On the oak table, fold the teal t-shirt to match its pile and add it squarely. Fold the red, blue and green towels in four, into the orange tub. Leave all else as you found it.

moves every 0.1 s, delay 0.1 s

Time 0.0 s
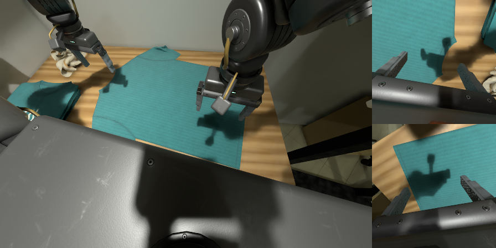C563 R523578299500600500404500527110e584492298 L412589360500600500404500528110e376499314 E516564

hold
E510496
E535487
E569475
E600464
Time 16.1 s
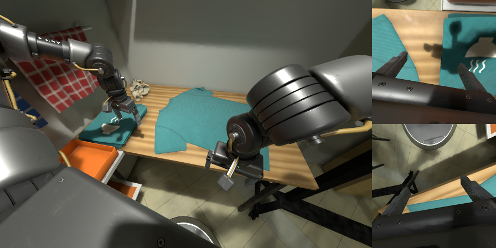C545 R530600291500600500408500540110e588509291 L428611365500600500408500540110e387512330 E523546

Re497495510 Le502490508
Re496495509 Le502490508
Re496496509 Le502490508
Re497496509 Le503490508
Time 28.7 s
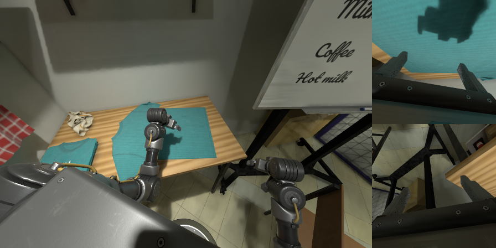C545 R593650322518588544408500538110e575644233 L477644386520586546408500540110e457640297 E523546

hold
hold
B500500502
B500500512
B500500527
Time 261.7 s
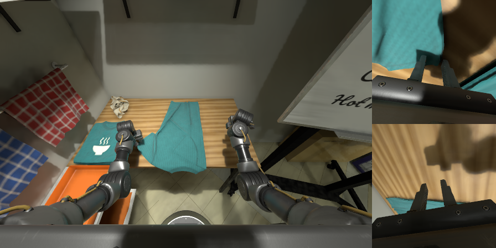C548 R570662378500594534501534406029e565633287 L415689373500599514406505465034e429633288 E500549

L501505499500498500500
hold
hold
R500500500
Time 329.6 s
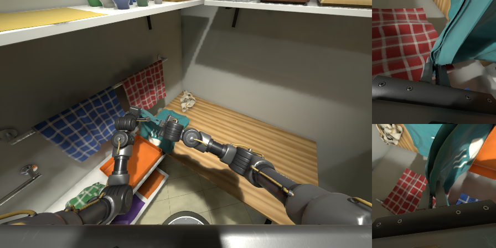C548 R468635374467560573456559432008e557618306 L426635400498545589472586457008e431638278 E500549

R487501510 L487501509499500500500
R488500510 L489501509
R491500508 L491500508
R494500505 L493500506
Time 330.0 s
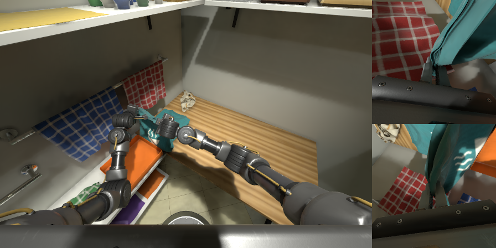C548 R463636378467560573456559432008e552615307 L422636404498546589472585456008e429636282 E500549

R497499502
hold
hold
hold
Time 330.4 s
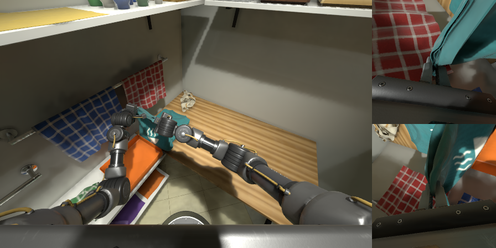C548 R461636379467560573456559432008e550614308 L420636406498546589472585456008e428635283 E500549

hold
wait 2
L499500499
hold
hold
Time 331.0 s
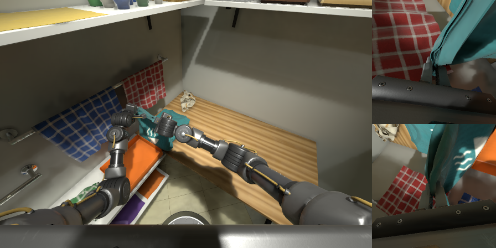C548 R461636379467560573456559432008e550614308 L420636405498546589472585456008e428635283 E500549

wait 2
R499497499 L499497499
R498493497 L498493497
R497489495 L497489496501500500500
R497488494500500499500 L496488495502500499500
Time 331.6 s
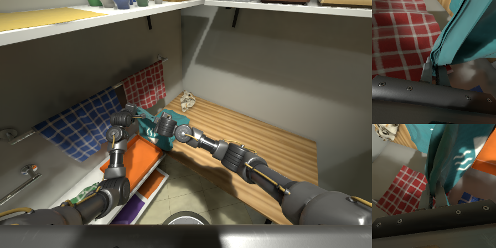C548 R461635379467560573456559432008e549614308 L419635405498546589472585456008e428636283 E500549

R496487494501500499500 L496487494502500499500
R495486494 L496486494
R495486494 L496486494502500499500
R496487494 L496486494
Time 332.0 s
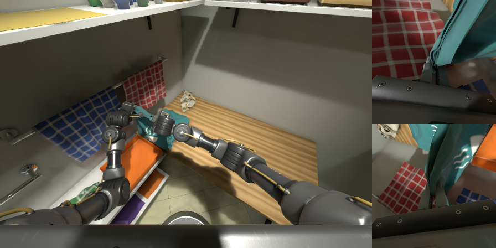C548 R459630377468559574457560433008e548613309 L418630403498544590473586457008e428636283 E500549

R496487494501500499500 L496487494
R496486494 L496486495501500499500e497500501
R496487493 L496487494502500499500
R495488492 L495488493502500499500
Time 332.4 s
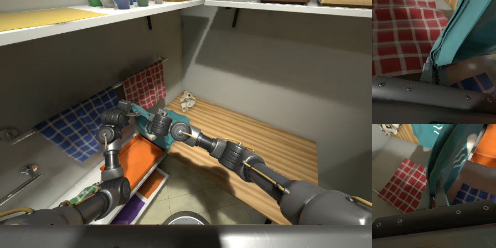C548 R457624374468559574457561433008e546612309 L416625401499542591474587459008e428636283 E500549

R494491492501500500500 L495491491502500499500
R495495492 L495495491
R497498493 L496498493501500499500
R497499495 L497499496
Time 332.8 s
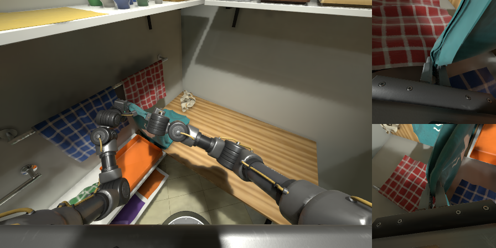C548 R455621371468558575457561434008e544611309 L414621397499540592475589461008e428636282 E500549

R498499498 L499499498
hold
hold
hold
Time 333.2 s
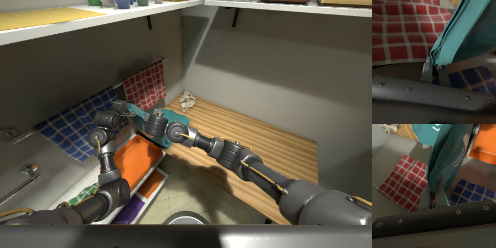C548 R454620370468558575457562434008e544611309 L413621396500540592475589462008e428637281 E500549

hold
hold
hold
hold
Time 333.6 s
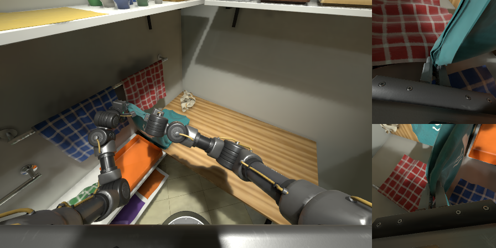C548 R454620370468558575457561434008e544611309 L413621396500540592475589462008e428637281 E500549

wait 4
R501500499 L500500499
R500502498 L500502499
R500505498 L499505498
R499508498 L499509498
R499511499 L499511498
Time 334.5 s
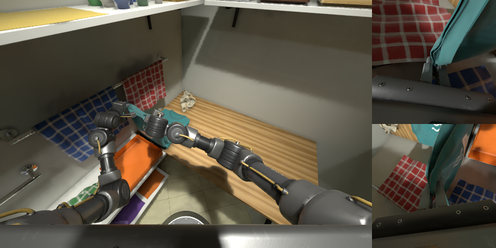C548 R454622370468558575457562434008e544611309 L413622396500540592475589461008e428637281 E500549

R500513500 L500512500
R502513501499500500500 L501512502499500501500
R504512504 L504513505
R505512507499500501500 L506512507498500501500
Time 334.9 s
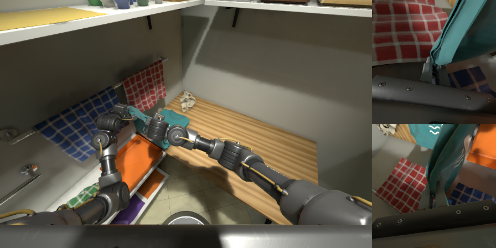C548 R455627370468559574457561434008e545612309 L413627396499540591475588461008e428638279 E500549

R506511509499499501500 L506511509498500501500
R507512510498499501500 L506511510497500502500
R507511511498500501500 L507511510497500502500
R508511511498500501500 L508511511497499502500
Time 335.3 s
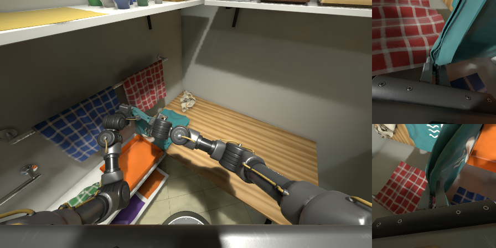C548 R457632374467560573457559432008e547613308 L415632400499543590473587458008e428637280 E500549

R508511511498500501500 L508510511497499502500
R508511511498500501500 L508510511496500502500
R508510512498500501500 L508510512496500502500
R508510512498500502500 L507511512496500503500
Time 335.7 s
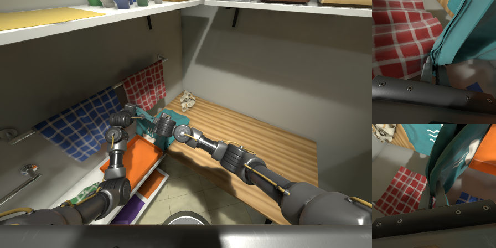C548 R460636378467561572456557431008e548615307 L419636405497547588471584454008e429636283 E500549

R508512512498500502500 L508513512496500503500
R508513513498500502500 L508513512496500503500
R508513513498500501500 L509512513496500503500
R509513513497500501500 L508512513495500503500
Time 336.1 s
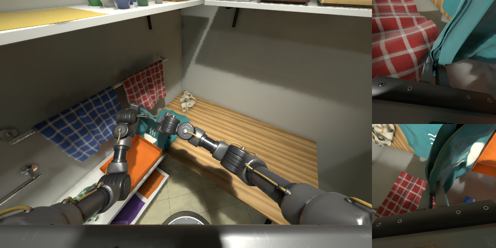C548 R463641384465562570454554429008e549616306 L422641410495552585467580449008e429633287 E500549

R509513512497500502500 L508512513495500503500
R509512512498500502500 L508513512495500503500
R509512513498500501500 L509513513495500503500
R509512513498500501500 L509512513495500503500
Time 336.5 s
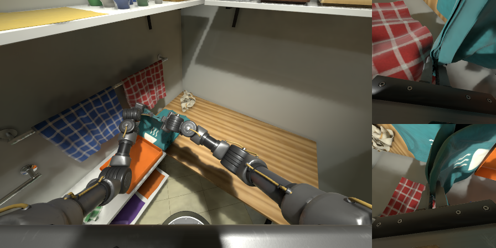C548 R467647389464564568453550427008e549616306 L425647415493557582464575444008e429630293 E500549

R508512513497500502500 L509512513495500503500
R508513513497500502500 L508512512495500503500
R508512513497500502500 L509512512495500503500
R508512512 L508512512495500503500
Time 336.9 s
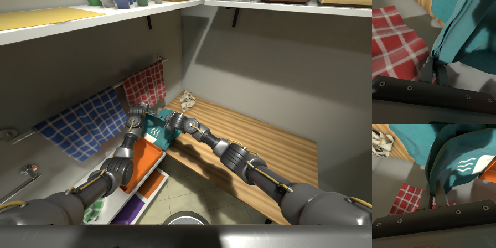C548 R470652394463566565452546426008e549615307 L429652420490562578461569439008e431625300 E500549

R507509510498500501500 L507509510496500503500
R505507507 L505506507497500502500
R503503503499500501500 L503503503498500501500
hold
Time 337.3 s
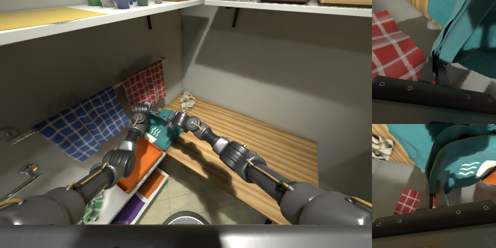C548 R472655398462567564451544424008e548613308 L431655424488566574459565436008e433619305 E500549

hold
hold
hold
hold
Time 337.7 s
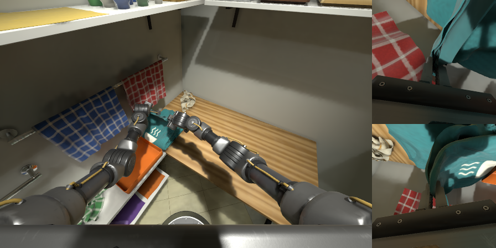C548 R473655398461567564451544424008e548613309 L431656424488566574459565436008e433619306 E500549

hold
hold
hold
hold
hold
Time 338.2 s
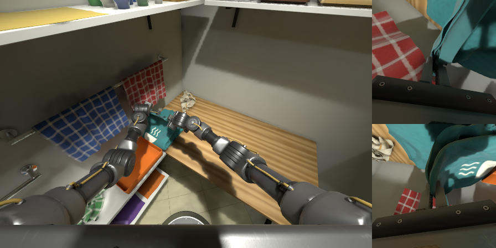C548 R473656398461567564451544424008e548613308 L431656424488566574459565436008e433619306 E500549

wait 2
R499500499 L500500499 B501500500
R499500498 L499500497 B502500500
R499500496 L498500496 B503500499
R500500495 L499500496 B504500498
R500500494 L500499495 B505500498
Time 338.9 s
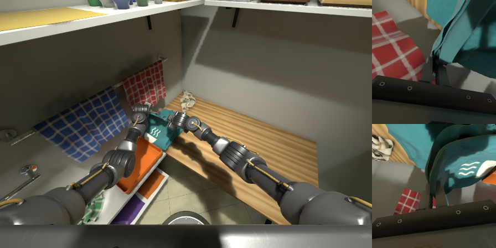C548 R472655397461567564451544424008e549614308 L431656423488566574459564436008e433620305 E500549

R499500493500499500500 L500500493 B506500498
R498500492 L498500491 B507500498
R497499491 L497500490500499500500 B508500498
R497500490 L496500490 B509500497
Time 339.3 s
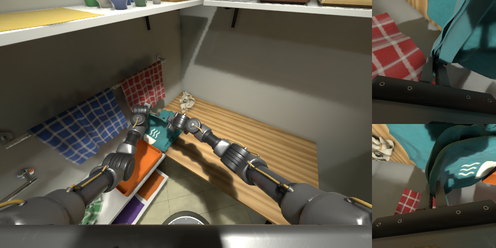C548 R472655395461567563452544424008e550615307 L430656421488566574459564436008e432622303 E500549

R497500489 L497500489 B510500497
R497501488 L497501487 B511500497
R497500487500499500500 L496499486500499500500e492509488 B511500496
R496499487 L495500485 B512500496
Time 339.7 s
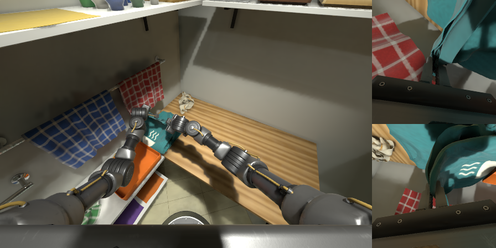C548 R471656390461567563452544424008e551618305 L429655416488566574459565436008e431626298 E500549

R496499485500499500500 L494499484 B513500496
R495500484 L495501483499499500500 B513500496
R495500484500499500500 L494501483 B514500495
R494500483 L495500482 B515500495
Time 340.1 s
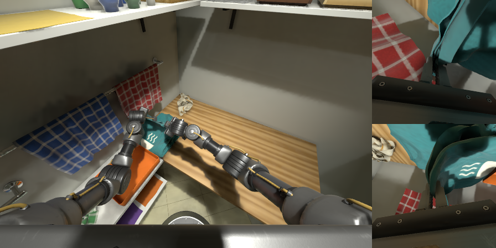C548 R469656384460567563453544424008e552621302 L427656410487566574460565435008e428630293 E500549

R494500482500499500500e504504496 L493500481500499501500 B515500495
R494500482499499500500 L493500481 B516500495
R495500482500498500500 L493500480500499500500 B516500495
R494500481 L493500480 B517500495
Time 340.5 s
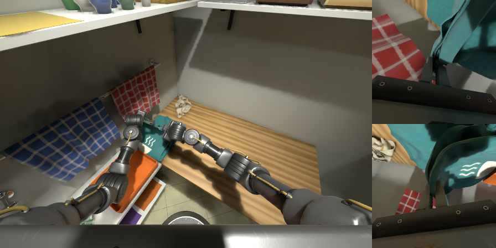C548 R466655378459567562454544423008e553623300 L424656402485566573460564434008e426634286 E500549

R494500480500499500500 L493500479500498500500 B517500495
R494500480 L493500479 B517500495
R494500480500499500500 L493500478 B517500495
R494500480500498500500 L494500478500499500500 B517500495
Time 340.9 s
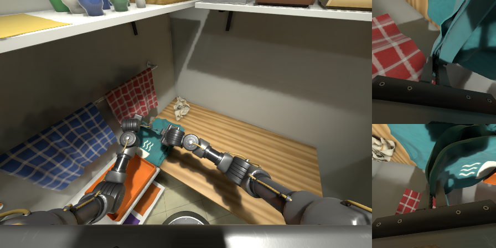C548 R464656370458567562455544422008e554625297 L421656394484566573462564434008e423637279 E500549

R494500480 L494500479 B517500494
R495500480 L494500479500499500500 B517500494
R495499480500499501500 L493500479500498500500 B517500495
R494500480 L493500478e488504482 B516500495
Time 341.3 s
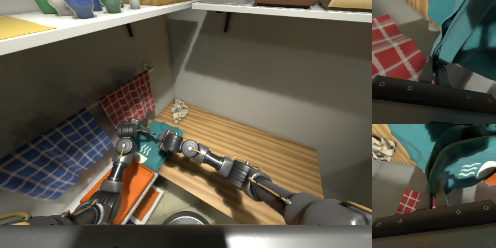C548 R462656362457567561456544422008e555627295 L419656385484566573463564433008e421640271 E500549

R494500480500499500500 L493500478 B516500495
R494500480 L494500479500499500500 B516500495
R495500481499498500500 L494500480 B516500495
R496500482 L495500480499499500500 B516500495
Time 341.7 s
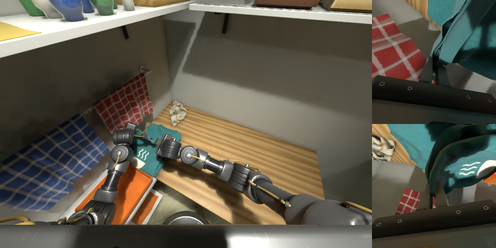C548 R459656354456566561457544421008e556629293 L416656377482566573464565433008e417642264 E500549

R496500483500499500500 L494500481499499500500 B515500495
R495500483500499500500 L494500482500499500500 B515500495
R495499483 L494500481500498501500 B514500496
R495500483500499500500 L494499482 B513500496
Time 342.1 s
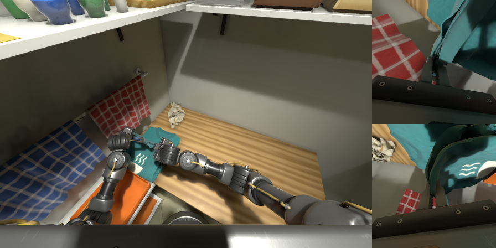C548 R457656347455567560459544420008e556630292 L414656369482567572465564432008e415643257 E500549

R496500484500499500500 L495500483500499500500 B513500496
R496500486500499500500 L496500485 B512500496
R497500487500499500500 L496500486500499500500 B511500497
R496499487 L496500486 B510500497
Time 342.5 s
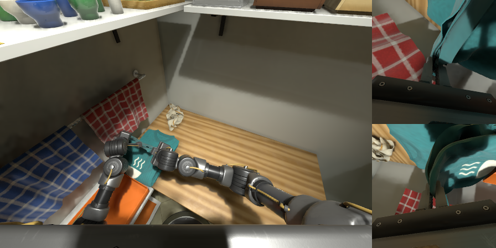C548 R456656341455567559460544420008e556630291 L412656362480566572466564432008e413644251 E500549

R497499488500499500500 L496500487500499500500 B509500497
R497500489 L496500489e492499491 B508500497
R498500490500499500500 L497499489500499500500e492499492 B508500498
R497500492 L497500490e494499492 B507500498
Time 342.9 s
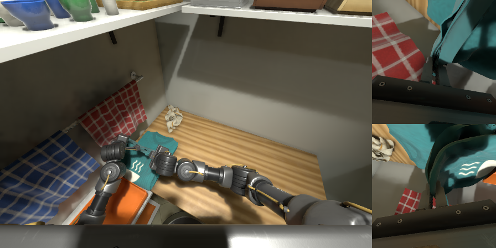C548 R454656336454567558461544419008e556630292 L410656357479566572467565431008e410644246 E500549

R498500493 L497500492 B506500498
R498500494 L498500494 B504500499
R499499494 L498499495500499500500 B503500499
R499499496500499500500 L498500495 B503500499
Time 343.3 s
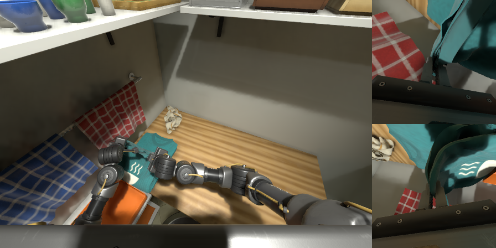C548 R453656333454567558461544419008e556629292 L409656354479566572467564431008e409643243 E500549

R499500497
R499501499 L499500499
hold
hold
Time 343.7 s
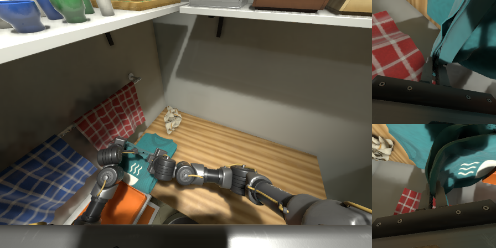C548 R453656332453567558462544419008e555629292 L408656353478566572468564431008e408643242 E500549

L500500499
hold
hold
hold
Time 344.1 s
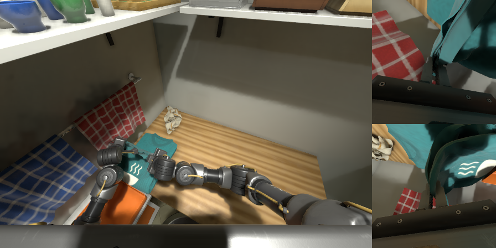C548 R453656332453567558462544419008e555629292 L408656353478566572468565431008e408643242 E500549

hold
hold
hold
R502502504 L502502504499500501500
R504505508499500501500 L504505508498500501500
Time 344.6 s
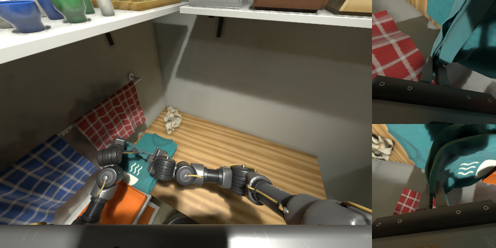C548 R453656332453567558462544419008e555629292 L408656353478566572468564431008e408643242 E500549

R507509512498500501500 L506508512496500502500
R508510514497500501500 L508510515495500502500
R509511516497500501500 L508511517494500502500
R508512516497500501500 L508512517494500502500
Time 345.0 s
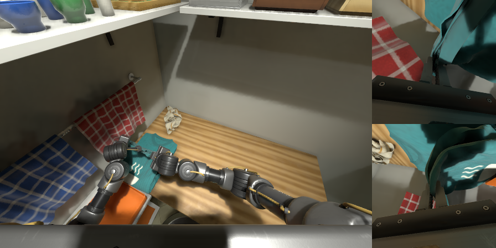C548 R455659337452568556462541417008e557631289 L411659358477569568466560427008e407642249 E500549

R508512516497500502500 L508512516495500503500
R508512516 L509512516495500503500
R508512515497500501500 L508511515494500502500
R508511514497500501500 L508511514494500502500
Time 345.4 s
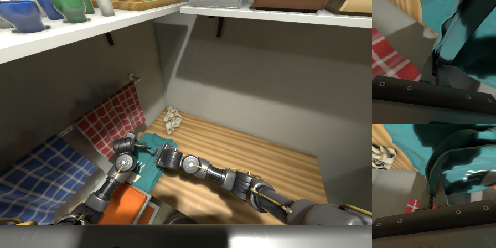C548 R459664344451569554461538416008e558633287 L414664364474573563464553423008e407641260 E500549

R507511514496500502500 L507511514494500503500
R507512514496500502500 L506512514494500503500
R506512514496500502500 L506512514494500503500
R507512514497500502500 L507512513494500502500
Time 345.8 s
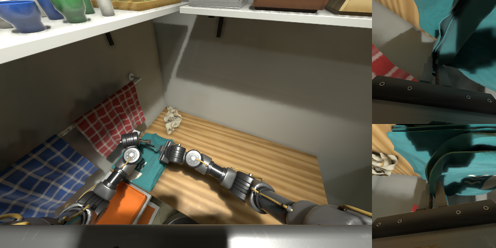C548 R461669349450571550460532414008e558633286 L417669370471577557462545419008e410639269 E500549

R507512514497500502500 L507512513494500502500
R507512513496500502500 L507512512494500502500
R505511512496500501500 L506511512494500503500
R505510512496500501500 L506510512494501503500
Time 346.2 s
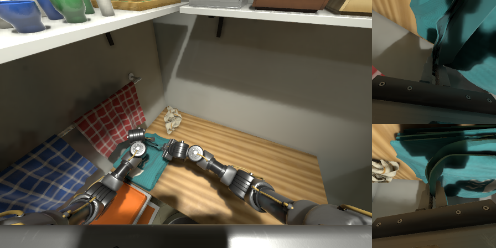C548 R464674355448571546459527413008e557633287 L420674375468581550461537416008e415637277 E500549

R505510511496500502500 L505510511494501503500
R506511511496500502500 L506511511494500502500
R506511511497500502500 L505510511495500502500
R506510511497500502500 L506510511495500502500
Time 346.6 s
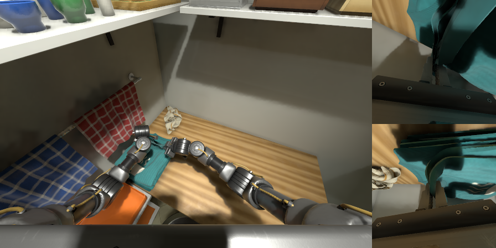C548 R466678359446573543459521411008e556631289 L422679380465583543459528413008e420634284 E500549

R505508509497500501500 L504508508496500502500
R503506506 L503505506497500502500
R501503502499500500500 L501503502498500501500
hold
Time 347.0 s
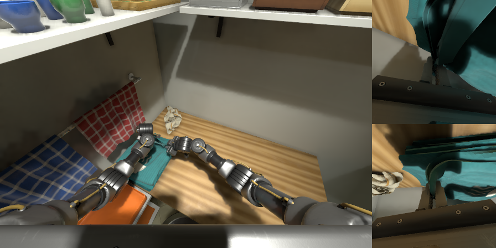C548 R468682362445573540459518411008e555630291 L423682383463584539459523412008e425632289 E500549

hold
hold
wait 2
R501502502499500500500 L501502501499500500500
R502504502498500501500 L502504502498500501500
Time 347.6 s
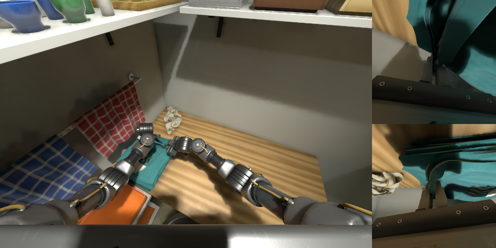C548 R468682362445573540459518411008e555630291 L423682383463584539459522412008e425631290 E500549

R503507504498501501500 L504507504497500502500
R504509504497500501500 L505509504495500502500
R505509504497500501500 L505509505495500502500
R505509504497500502500 L504509504495500502500
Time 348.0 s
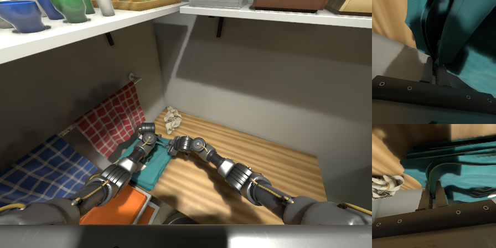C548 R468684364444574538458515410008e554629293 L424684384461585535458518411008e428630293 E500549

R505510504497500501500 L504509504496500502500
R505510503497500501500 L504509503496500502500
R504509502 L503508502496500501500
R504508502498500500500 L502507501497500501500
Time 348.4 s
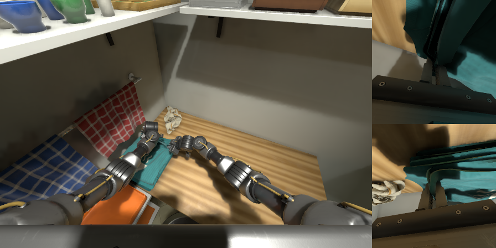C548 R470687365442574535458510410008e553628295 L426687386459586530458511410009e433626298 E500549

L501506501
hold
hold
L499504501
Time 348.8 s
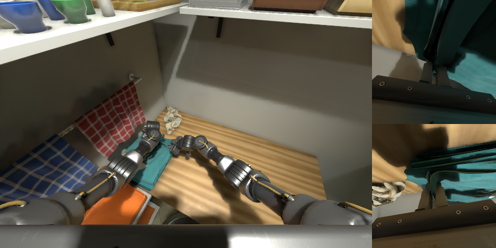C548 R470688366441573534458508410008e553627296 L427688387458586528458509410009e434625300 E500549

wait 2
R503503503501500498510 L500501503501500499509
R504500505501500497524 L501499505501500499523
R505498507 L502498507501500499500
R505498509500501499529 L503497509501500499530
R505497509 L504497510
